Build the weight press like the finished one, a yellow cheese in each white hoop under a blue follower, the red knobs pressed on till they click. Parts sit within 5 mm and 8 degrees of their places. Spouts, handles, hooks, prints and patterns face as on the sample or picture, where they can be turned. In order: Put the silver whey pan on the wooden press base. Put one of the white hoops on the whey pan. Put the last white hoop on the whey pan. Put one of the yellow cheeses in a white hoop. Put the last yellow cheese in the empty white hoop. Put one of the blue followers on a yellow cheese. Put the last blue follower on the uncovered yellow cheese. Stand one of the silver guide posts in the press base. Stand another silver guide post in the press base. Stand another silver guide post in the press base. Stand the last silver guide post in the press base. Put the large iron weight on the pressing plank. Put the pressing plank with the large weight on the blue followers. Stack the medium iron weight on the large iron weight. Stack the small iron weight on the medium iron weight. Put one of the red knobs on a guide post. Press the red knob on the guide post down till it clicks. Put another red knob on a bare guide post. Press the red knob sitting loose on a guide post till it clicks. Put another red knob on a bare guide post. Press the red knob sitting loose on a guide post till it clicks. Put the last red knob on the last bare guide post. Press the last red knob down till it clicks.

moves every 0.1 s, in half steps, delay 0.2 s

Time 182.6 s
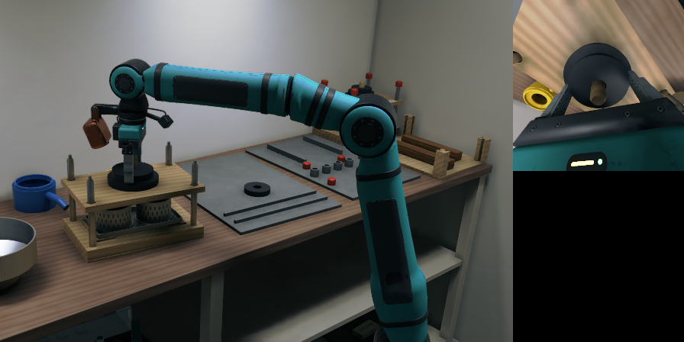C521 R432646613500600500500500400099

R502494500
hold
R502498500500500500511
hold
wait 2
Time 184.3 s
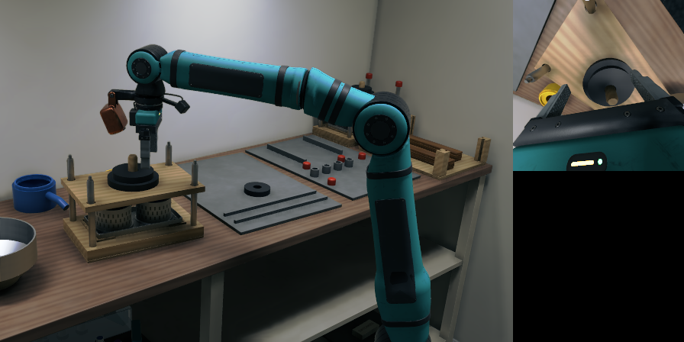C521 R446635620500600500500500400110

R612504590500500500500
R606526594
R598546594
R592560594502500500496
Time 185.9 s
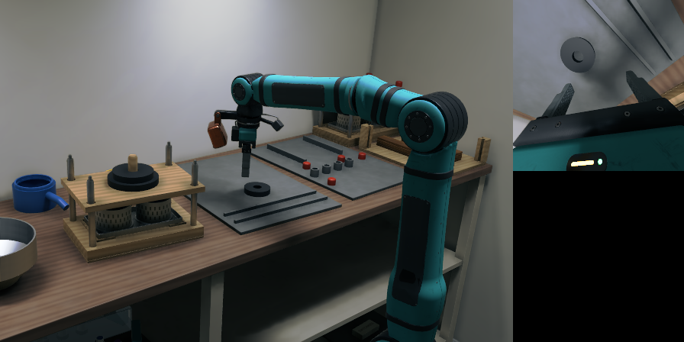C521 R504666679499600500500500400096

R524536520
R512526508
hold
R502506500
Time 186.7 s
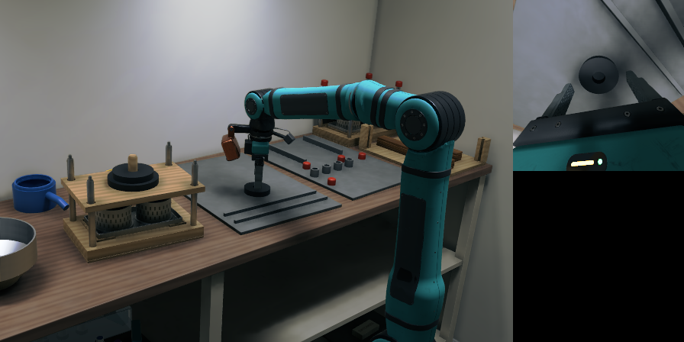C521 R510675685500600500500500400096

hold
hold
R500498498
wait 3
R502516498
R502534498
R502544498
R500538500
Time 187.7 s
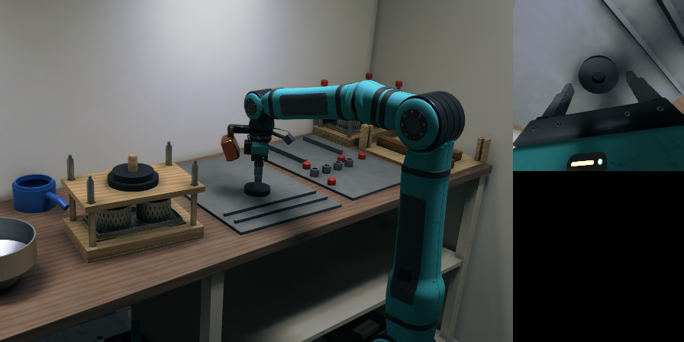C521 R510677685500600500500500400096

R500524500
hold
R502504498
R502498498500500500460
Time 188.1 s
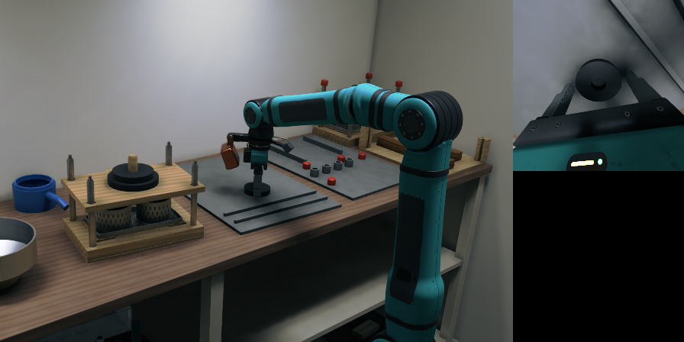C521 R510683685500600500500500400096

R502498498500500500460
R502498498500500500460
R502498498500500500490
R502498498500500500490
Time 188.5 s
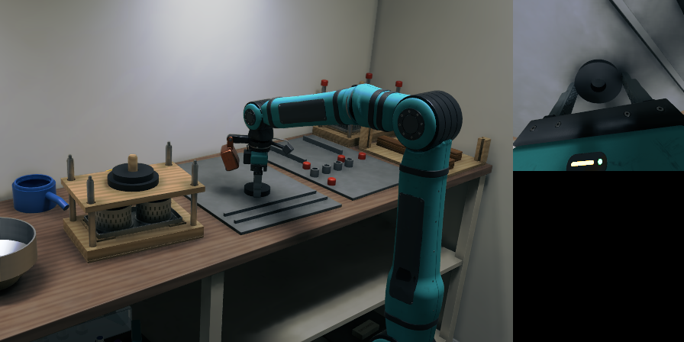C521 R510683685500600500500500400077

R502498498500500500490
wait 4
R494470494
R486440484
R466412464
R448400442
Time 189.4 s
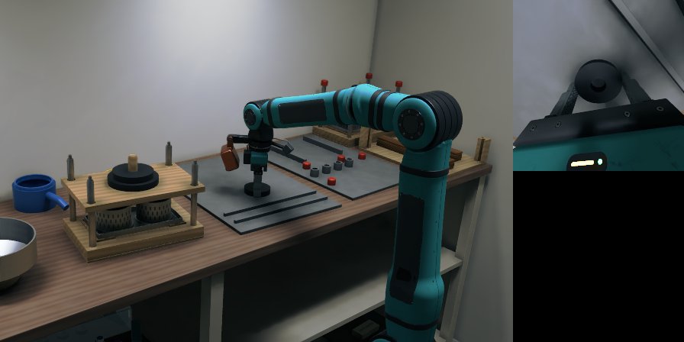C521 R510682685500600500500500400077

R432400426
R424404414
R422410408
R422412406
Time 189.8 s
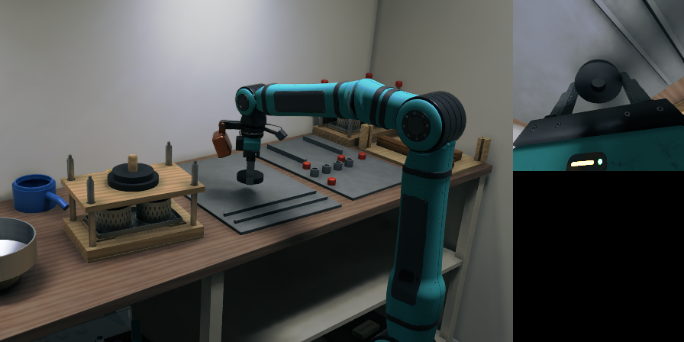C521 R501667676500600501500501400077

R422412404
R422414402
R422420400
R420426398
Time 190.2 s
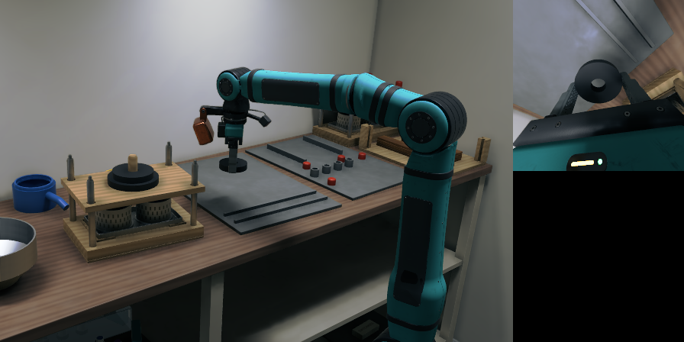C521 R489654662500600501500501400077

R416432398
R412436396
R408440398
R406442398
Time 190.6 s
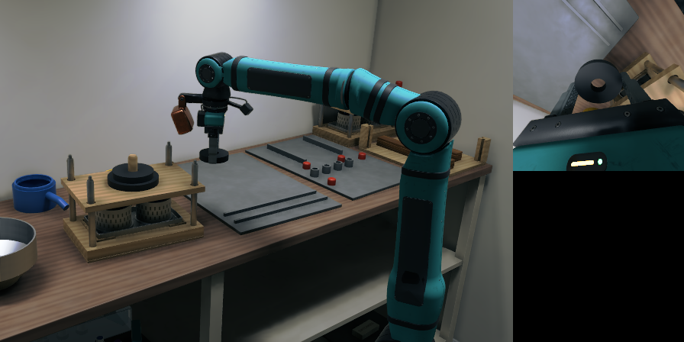C521 R476643646500600501500501400077

R402442402
R398442406
R392446412
R388450418
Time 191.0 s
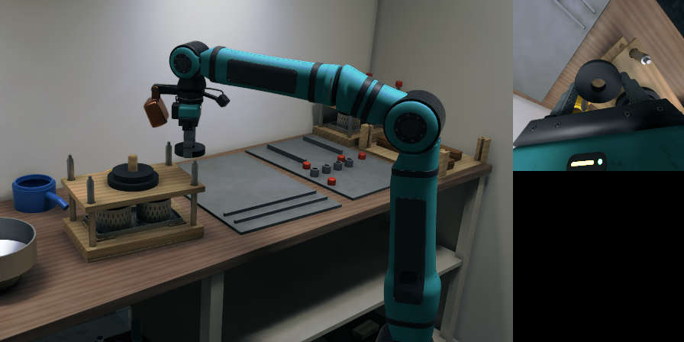C521 R460634630500600501500501400077

R386460426
R390470436
R412486452
R438500468
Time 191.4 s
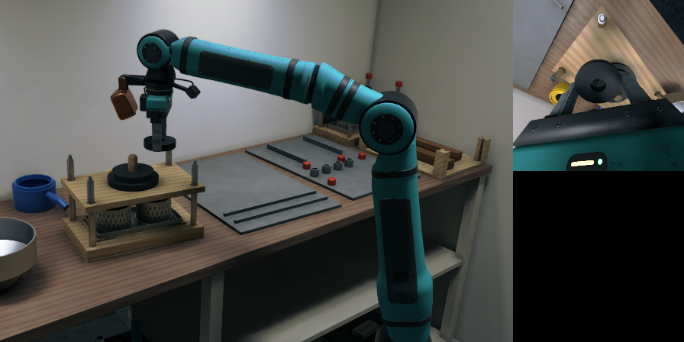C521 R443627618500600501500501400077

R466508482
R484512490
hold
R500502498
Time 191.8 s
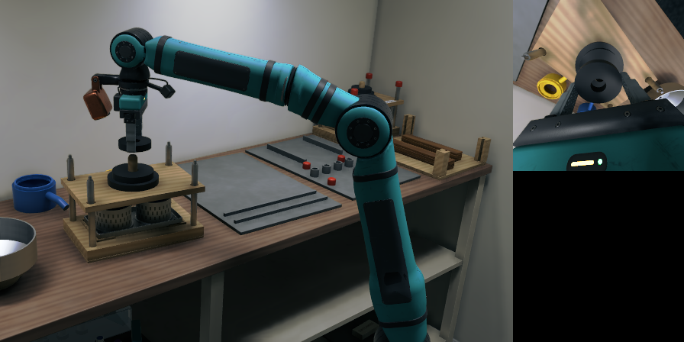C521 R432628613500600500500500400077

hold
hold
hold
hold
hold
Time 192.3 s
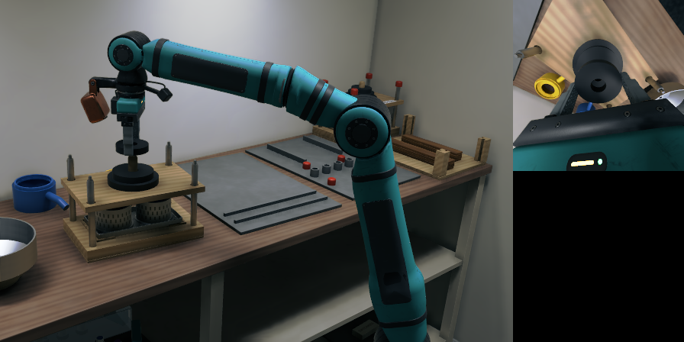C521 R432629613500600500500500400077

R504494500
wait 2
R504512498
R504528498
R504546498
R504554498
R504552498
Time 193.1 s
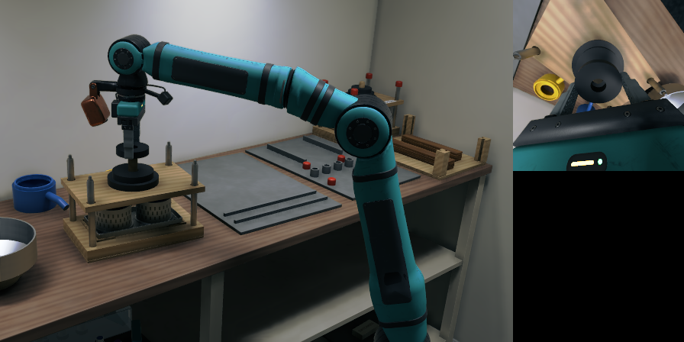C521 R432633613500600500500500400077

R504542498
R504526500
hold
hold
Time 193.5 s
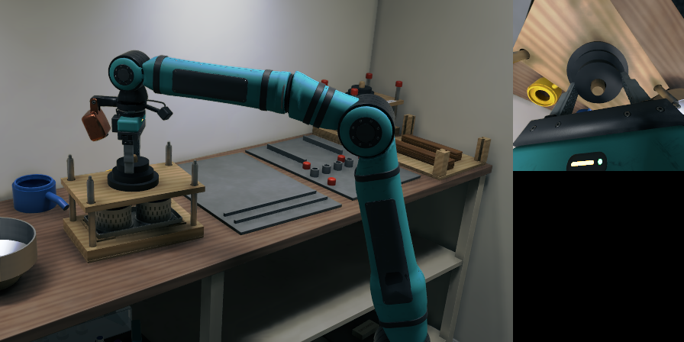C521 R432641612500600500500500400077

hold
R502496498
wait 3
R502498498500500500515
hold
hold
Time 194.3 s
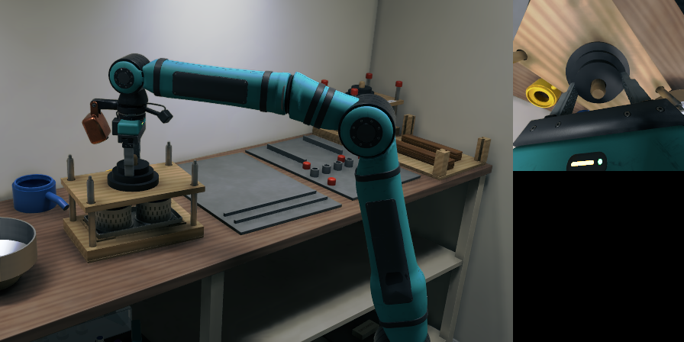C521 R432642613500600500500500400078

hold
R504498500
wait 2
R510468504
R522442514
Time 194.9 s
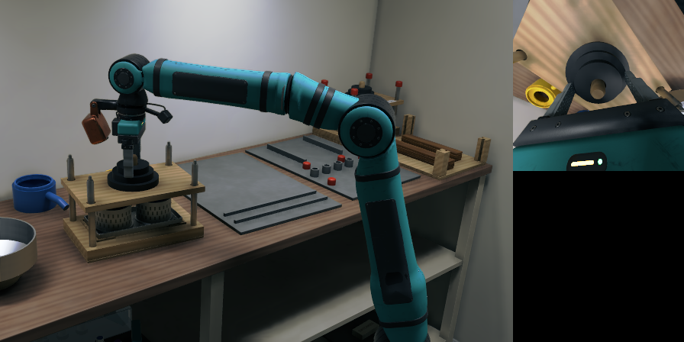C521 R432642613500600500500500400092

R554430534
R584438556
R608460572
R620480580500500500494
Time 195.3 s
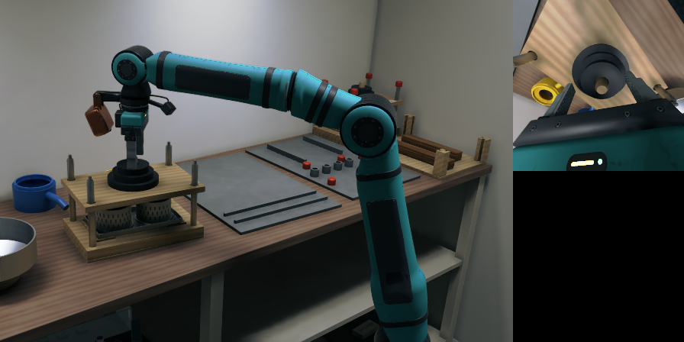C521 R436635616500600500500500400092

R624500584
R626512584500500500493
R626522584
R626528584500500500494
